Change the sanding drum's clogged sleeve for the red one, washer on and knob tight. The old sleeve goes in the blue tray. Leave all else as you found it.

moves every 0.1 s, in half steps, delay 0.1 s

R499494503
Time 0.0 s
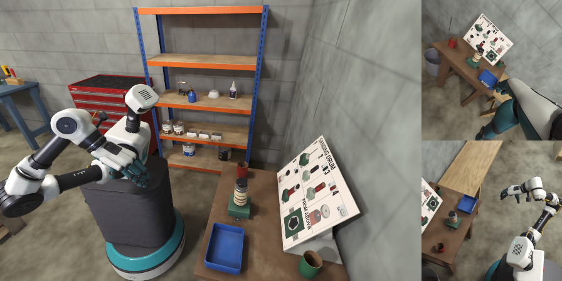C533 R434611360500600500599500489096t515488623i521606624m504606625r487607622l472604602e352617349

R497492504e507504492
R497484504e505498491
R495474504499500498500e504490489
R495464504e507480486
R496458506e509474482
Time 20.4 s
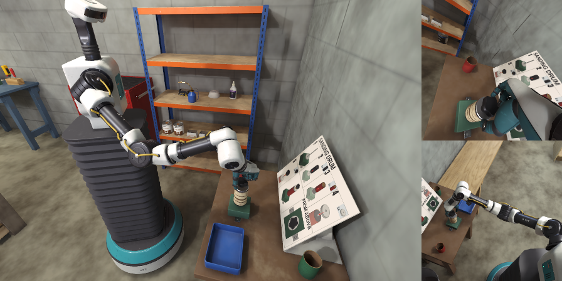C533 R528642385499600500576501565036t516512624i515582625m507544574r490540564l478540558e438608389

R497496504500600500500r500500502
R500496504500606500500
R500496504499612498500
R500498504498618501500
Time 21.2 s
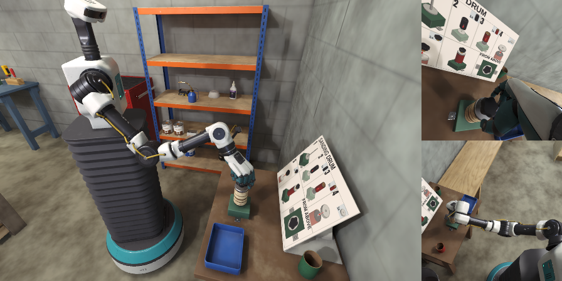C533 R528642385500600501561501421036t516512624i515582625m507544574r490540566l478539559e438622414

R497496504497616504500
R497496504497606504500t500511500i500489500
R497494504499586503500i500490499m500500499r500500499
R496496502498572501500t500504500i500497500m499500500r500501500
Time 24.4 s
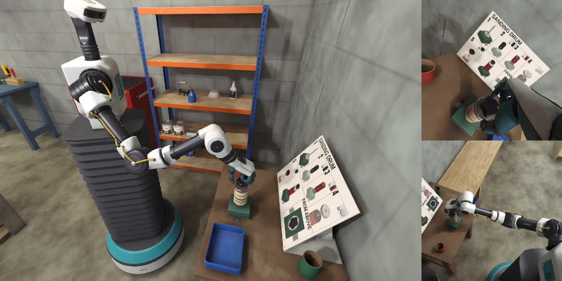C533 R529641385500600501597501476037t515511624i515582626m506544573r490540563l478540558e431622399

R499498503498624501500m500500501r500500502
R499498503496624502500r500500502l501500501
R497498504496622502500r500500502
R497496504497618504500
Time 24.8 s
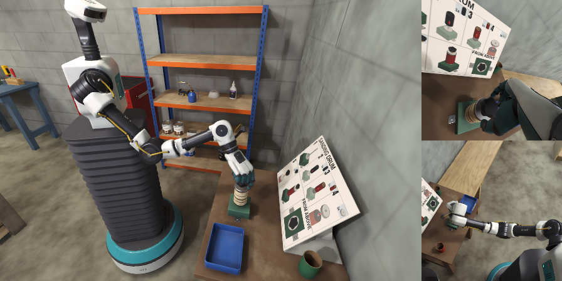C533 R529642385500600501548501412036t515512624i515582626m506544574r490540565l479540559e441619417

R497496504499608503500t500509500i500491500r500500501l500499501
R497494504499590503500t500507499i500494499l500499500
R496494502498574501500t500501500i500498500
R496494502498562501500t500503500i500495500
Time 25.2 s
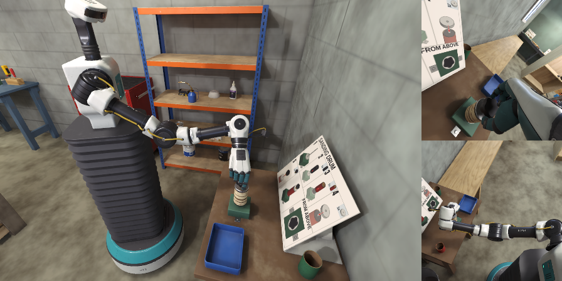C533 R529641385500600500486500401027t515518624i515576625m506544574r490540566l479539559e453605424

R496496502498540501500i499500500
R495494504500512500500
R495496504500476500500t500504499i500494499
R495496503500450500500t502518496i503478495m500500498r500500498l500501499
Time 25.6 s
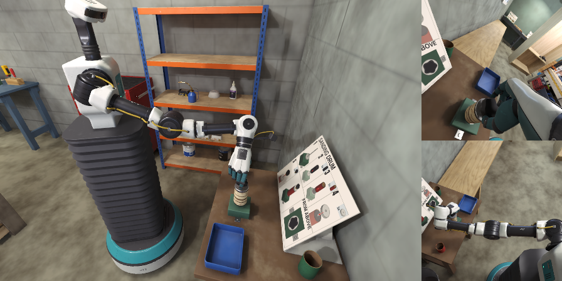C533 R529641386500600500471500404026t515519624i515577625m506544574r490540566l479539559e457597426

R496496502500432500500t503531490i505464488m500500497r500500497l501500497
R496496502500420500500t502535488i505462486m500500497l501501497
R496496502500402500500t501533489i505465487m500500497r500500497
R496496502500388500500t500531490i503468489m500500497r500500497l501500498
